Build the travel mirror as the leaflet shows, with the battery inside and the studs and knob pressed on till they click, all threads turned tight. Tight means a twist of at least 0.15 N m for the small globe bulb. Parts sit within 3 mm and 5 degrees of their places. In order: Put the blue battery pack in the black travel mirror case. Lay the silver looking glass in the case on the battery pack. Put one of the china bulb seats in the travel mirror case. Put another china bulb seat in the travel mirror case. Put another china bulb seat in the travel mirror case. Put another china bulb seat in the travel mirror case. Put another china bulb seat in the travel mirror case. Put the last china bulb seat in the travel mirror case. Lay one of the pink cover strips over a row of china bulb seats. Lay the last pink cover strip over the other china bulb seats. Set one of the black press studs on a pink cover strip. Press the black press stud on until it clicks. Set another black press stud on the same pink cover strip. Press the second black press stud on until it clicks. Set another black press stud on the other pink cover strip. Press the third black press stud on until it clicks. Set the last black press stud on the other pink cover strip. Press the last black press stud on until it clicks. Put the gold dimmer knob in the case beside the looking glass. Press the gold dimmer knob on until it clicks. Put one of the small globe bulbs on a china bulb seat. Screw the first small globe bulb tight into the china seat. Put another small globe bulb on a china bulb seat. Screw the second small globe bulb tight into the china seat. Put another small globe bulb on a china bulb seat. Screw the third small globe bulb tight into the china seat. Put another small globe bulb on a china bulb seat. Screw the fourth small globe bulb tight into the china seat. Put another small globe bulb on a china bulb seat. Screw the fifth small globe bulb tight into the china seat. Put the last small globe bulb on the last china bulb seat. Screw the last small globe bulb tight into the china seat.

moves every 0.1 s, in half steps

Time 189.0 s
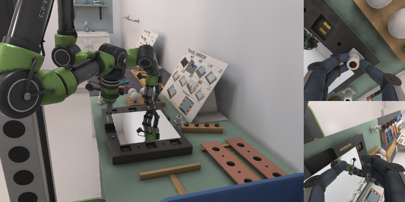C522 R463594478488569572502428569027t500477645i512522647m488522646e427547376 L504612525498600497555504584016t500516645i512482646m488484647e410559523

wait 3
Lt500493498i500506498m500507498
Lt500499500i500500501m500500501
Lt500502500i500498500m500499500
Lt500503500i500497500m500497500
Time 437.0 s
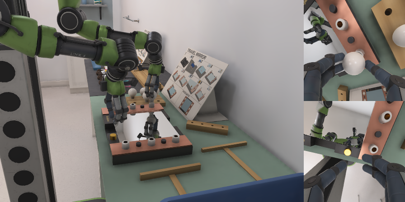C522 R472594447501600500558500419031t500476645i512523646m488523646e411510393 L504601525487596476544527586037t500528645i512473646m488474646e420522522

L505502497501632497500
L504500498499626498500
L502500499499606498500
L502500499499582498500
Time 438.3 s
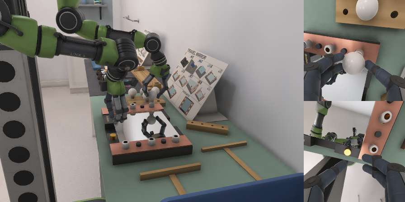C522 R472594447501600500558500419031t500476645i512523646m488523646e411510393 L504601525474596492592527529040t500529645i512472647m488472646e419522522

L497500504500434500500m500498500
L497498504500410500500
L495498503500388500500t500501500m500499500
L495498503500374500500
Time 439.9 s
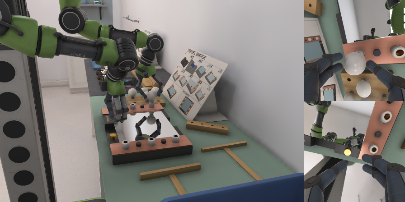C522 R472594447501600500558500419031t500476645i512523646m488523646e411510393 L503601525527596501404527493047t500533645i512468646m488469646e421522522

L500500496499360503500
L500500496499360503500
L503500496500362500500
L503500496500362500500
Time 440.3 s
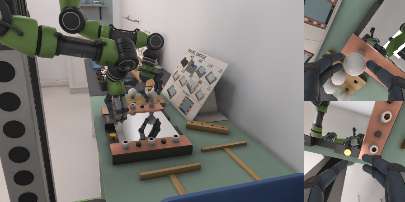C522 R472594447501600500558500419031t500476645i512523646m488523646e411510393 L504602525517596521440527425047t500533645i512468646m488469646e421522522

L504498498500362500500
L502498499498362501500
L503498501499362498500
L503500501499364498500
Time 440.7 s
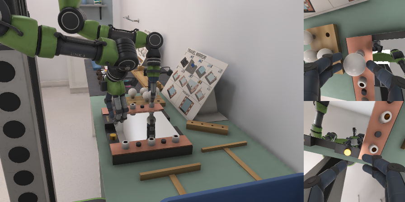C522 R472594447501600500558500419031t500476645i512523646m488523646e411510393 L504601525496596527514527405047t500533645i512468646m488469646e420522522

L503500501499374498500
L502498499499394498500
L502498499499430498500
hold
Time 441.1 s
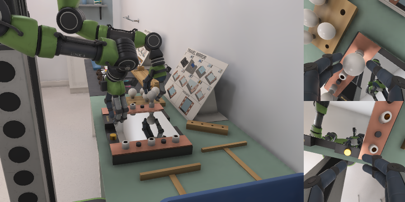C522 R472594447501600500558500419031t500476645i512523646m488523646e411510393 L504601525481596519569526432047t500533645i512468646m488469646e419522522

L500500500500488500500
hold
hold
hold
Lt500496500i500505500m500504500
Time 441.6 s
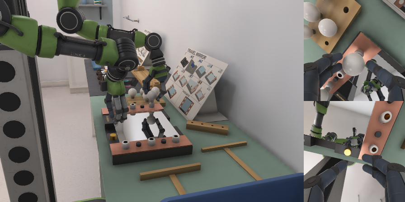C522 R472594447501600500558500419031t500476645i512523646m488523646e411510393 L504602525480596518572527436047t500533645i512469646m488469646e419522522

hold
Lt500496500i500505500
Lt500496500i500505500m500499500
Lt500501500i500501500m500499500
Lt500496499i500503499m500504500
Lt500491498i500507498m500508499
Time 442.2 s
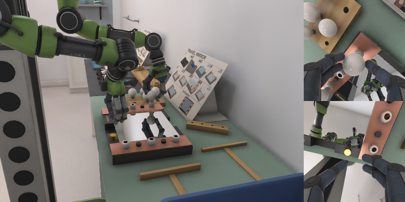C522 R472594447501600500558500419031t500476645i512523646m488523646e411510393 L504602525480596518572527436040t500529645i512473647m488471646e419522522

Lt500487496i500510497m500510498
L497498499502512499500
L496496497502534499500t500487497i500510498m500510498
L494496497502564499500t500488497i500511498
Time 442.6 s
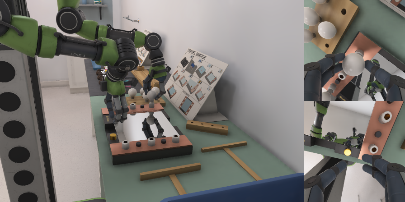C522 R472594447501600500558500419031t500476645i512523646m488523646e411510393 L504601524482596521565527429037t500528645i512474646m488472646e419522522

L494498497500594500500
L492498497500618500500
L493498499500632500500
L493498499500640500500
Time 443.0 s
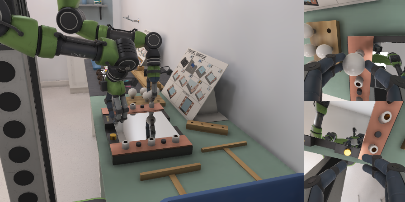C522 R472594447500600500558500419031t500476645i512523646m488523646e411510393 L503601524500596527505527404037t500528645i512474647m488473646e419522522

L494498501501642502500
L492498502501642502500
L493498504501640502500
L494498505499640503500
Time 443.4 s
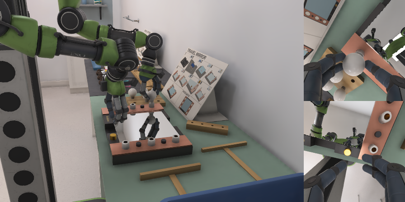C522 R472594447500600500558500419031t500476645i512523646m488523646e411510393 L503602524520596519432528432037t500528645i512474647m488473647e420522522

L496498505501642502500
L497498506501642502500
L498498505503642501500
L499498507503642501500
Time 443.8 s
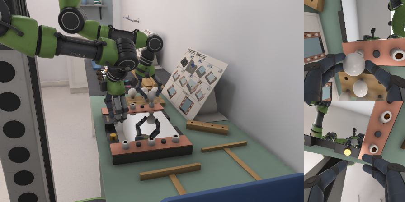C522 R472594447501600500558500419031t500476645i512523646m488523646e411510393 L503602525527596498404528505037t500528645i512474647m488473647e421522522

L501498506503642501500
L503498505501642502500
L504498507503642501500
L505498504503642501500
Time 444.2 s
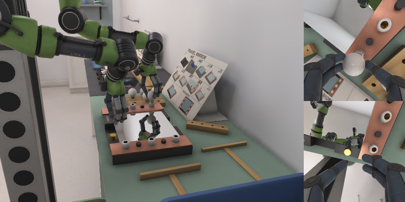C522 R472594447501600500558500419031t500476645i512523646m488523646e411510393 L503602525517596478439527575037t500528645i512474647m488473647e421522522

L505498504502642499500
L506498503502642499500
L505498502502642499500
L504498500502642499500
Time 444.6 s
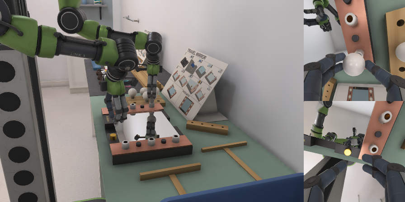C522 R472594447501600500558500419031t500476645i512523646m488523646e411510393 L503602525495596473515527595037t500528645i512474647m488473647e420522522

L504498498502642499500
L504498498502640499500
L503498496502636499500
L504498498501622497500
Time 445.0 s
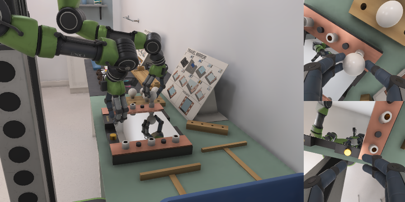C522 R472594447501600500558500419031t500476645i512523646m488523646e411510393 L504602525477596486580527554037t500528645i512474647m488473647e419522522

L503498496501600497500
L502498499499568498500
L500498500499536498500
hold
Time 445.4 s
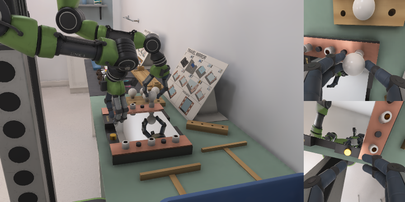C522 R472594447501600500558500419031t500476645i512523646m488523646e411510393 L504602525474596495594527521037t500528645i512474647m488473646e419522522

hold
hold
hold
L502498499500496500500t500494499i500505499m500505499
L502496499500488500500t500499500i500501500m500501500
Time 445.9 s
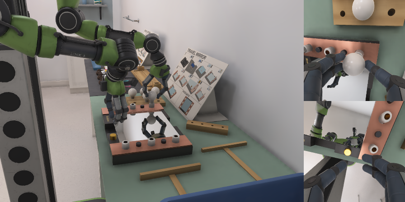C522 R472594447501600500558500419031t500476645i512523646m488523646e411510393 L504602525474596495594527520038t500528645i512474647m488473647e419522522

L502496499500476500500t500501500i500498500m500499500
L498498501502460499500t500503500i500497500m500497500
L496498502500434500500t500503500i500497500m500497500
L495500503500410500500
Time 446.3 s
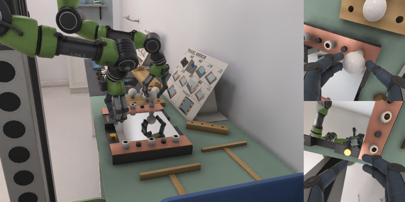C522 R472594447501600500558500419031t500476645i512523646m488523646e411510393 L504602525476596490588526540043t500531645i512471647m488470647e419522522

L496500505500386500500t500501500
L496500505502372499500i500497500
L496500505502364499500t500501500
L495500503502362499500i500498500
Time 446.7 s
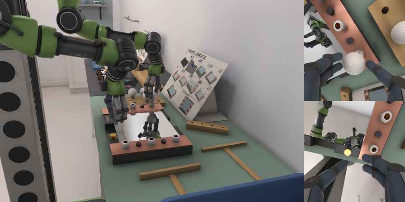C522 R472594447501600500558500419031t500476645i512523646m488523646e411510393 L504602525491596475532527591046t500532645i512468647m488469647e419522522

L494500501500362500500
L496498500501362502500
L496498500501362502500
L496498500501360502500
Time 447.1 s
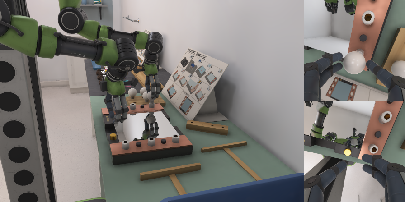C522 R472594447501600500558500419031t500476645i512523646m488523646e411510393 L503602525512596476455527585047t500533645i512468647m488469647e421522522

L495500498500360500500
L494500497500362500500
L495500496500362500500
L495500496498362501500
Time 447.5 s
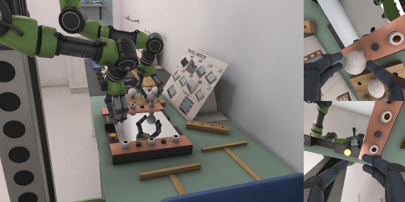C522 R472594447501600500558500419031t500476645i512523646m488523646e411510393 L503602525526596493407527525047t500533645i512468647m488469647e421522522

L497500495498362501500
L498500496498362501500
L500498496498362501500
L500498496498360501500
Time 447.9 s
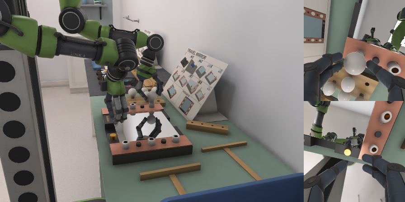C522 R472594447501600500558500419031t500476645i512523646m488523646e411510393 L503602524523596514418527450047t500533645i512468647m488469647e421522522

L502498495500360500500
L503500496500360500500
L504500498500362500500
L502500499497362499500
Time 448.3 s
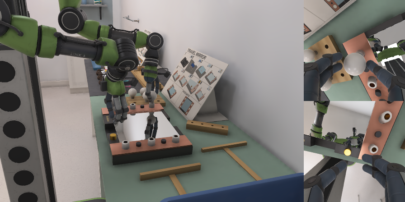C522 R472594447501600500558500419031t500476645i512523646m488523646e411510393 L504602524505596527481527406047t500533645i512468647m488469647e421522522

L503498501499362498500
L503498501499364498500
L503498501499376498500
L502500499499394498500
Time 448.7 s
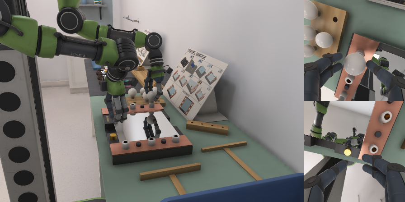C522 R472594447501600500558500419031t500476645i512523646m488523646e411510393 L504602524485596523553527419047t500533645i512468647m488469647e419522522

L502500499499430498500
L502500499499464498500
hold
hold
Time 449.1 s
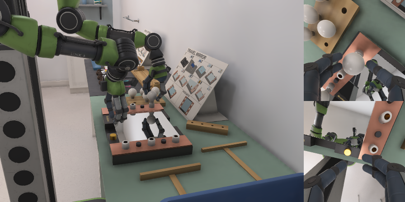C522 R472594447501600500558500419031t500476645i512523646m488523646e411510393 L504602524481596518570526434047t500533645i512468647m488469647e419522522

hold
L497498499t500496501i500505500m500505500
Li500506500
Lt500495500m500505500
Li500506500m500501500
L498500501i500502499m500502499
Lt500492498i500506498m500506498
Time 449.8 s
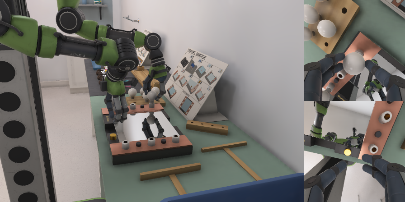C522 R472594447501600500558500419031t500476645i512523646m488523646e411510393 L504602524481596519570526433040t500529646i512473647m488472647e419522522

Lt500487496i500510497m500511497
Lt500483495i500512497m500513497
L498500501500504500500i500512497
L497500499502522499500
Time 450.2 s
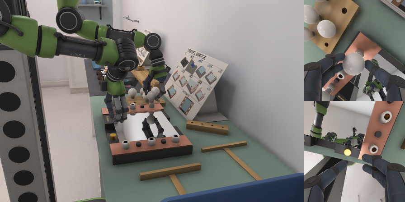C522 R472594447501600500558500419031t500476645i512523646m488523646e411510393 L504602524482596519569526432037t500528645i512474647m488473646e419522522

L495500498502546499500t500485496
L493498499503580501500
L493500499501610502500
L493500499501630502500
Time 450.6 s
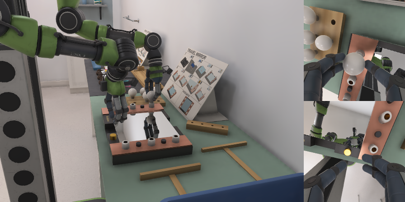C522 R472594447500600500558500419031t500476645i512523646m488523646e411510393 L504602524493596527530528409037t500528645i512474647m488473646e419522522

L493500499499640503500
L492500502499644503500
L493500504499646503500
L493500504501646502500
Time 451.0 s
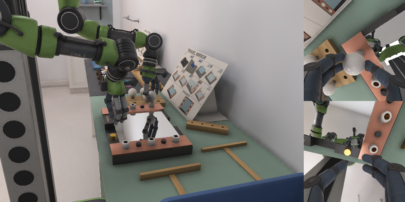C522 R472594447501600500558500419031t500476645i512523646m488523646e411510393 L503602524515596523451527417037t500528645i512474647m488473647e420522522

L494500505501646502500
L494500505501646502500
L497500506502646504500
L498500505502646504500
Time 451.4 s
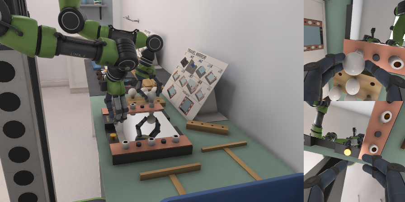C522 R472594447501600500558500419031t500476645i512523646m488523646e411510393 L503602525527596504405527483037t500528645i512474647m488473647e421522522

L499500507501646502500
L501500506501646502500
L501500506501646502500
L503500505503646501500
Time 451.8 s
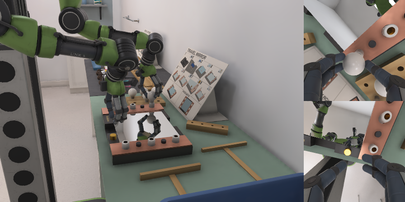C522 R472594447501600500558500419031t500476645i512523646m488523646e411510393 L503602525520596482425527561037t500528645i512474647m488473647e422522522

L505500504503646501500
L504500503503646501500
L504500503503646501500
L503500501500646500500
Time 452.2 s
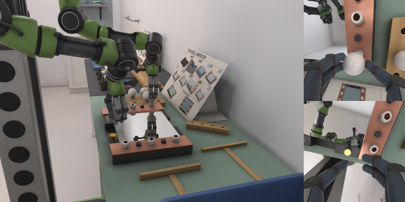C522 R472594447501600500558500419031t500476645i512523646m488523646e411510393 L503602525500597474498526596037t500528645i512474647m488473646e421522522

L504500500500644500500
L504500498502642499500
L504500498502634499500
L503500496502614499500
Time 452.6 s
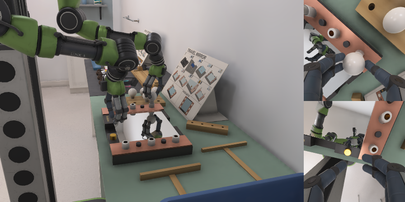C522 R472594447501600500558500419031t500476645i512523646m488523646e411510393 L504602525480596483569527568037t500528645i512474647m488473646e420522522

L502500499502588499500
L500500500499554498500
L500498500499526498500
hold
